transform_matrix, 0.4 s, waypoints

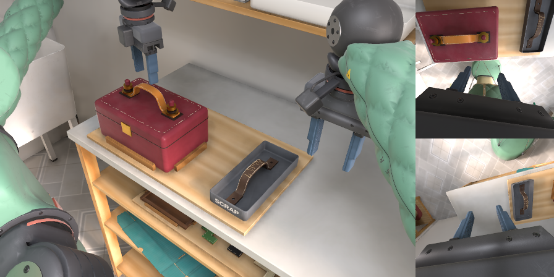R 503 -381 312, 0 0 -100, -16 99 0, 50. L 453 74 294, 0 0 -100, -12 -99 0, 60. Camera 61 -595 708, 51 59 -63, 75 -66 -1
right matrix: -0.988 -0.156 -0.003 0.503 -0.156 0.988 0.002 -0.381 0.002 0.002 -1.000 0.312; gripper: 0.050
left matrix: 0.993 -0.120 0.004 0.453 -0.120 -0.993 0.001 0.074 0.004 -0.001 -1.000 0.294; gripper: 0.060

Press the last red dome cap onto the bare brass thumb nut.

done
